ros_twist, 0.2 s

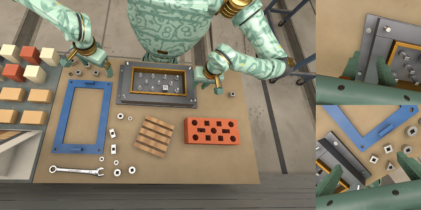R 392 -265 138, 0 1 -100, -29 -96 -1, 110. L 365 180 97, 1 -1 -100, 11 -99 1, 34. Base. Camera 697 -23 691, -33 5 -94, -15 98 10

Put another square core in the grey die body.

right_twist: {linear: {x: 0.000, y: 0.000, z: 0.000}, angular: {x: 0.00, y: 0.00, z: 0.00}}
right_gripper: {position: 0.110}
left_twist: {linear: {x: -0.035, y: 0.218, z: -0.022}, angular: {x: 0.03, y: -0.03, z: -0.04}}
left_gripper: {position: 0.037}
cmd_vel: {linear: {x: 0.000, y: 0.000}, angular: {z: 0.00}}
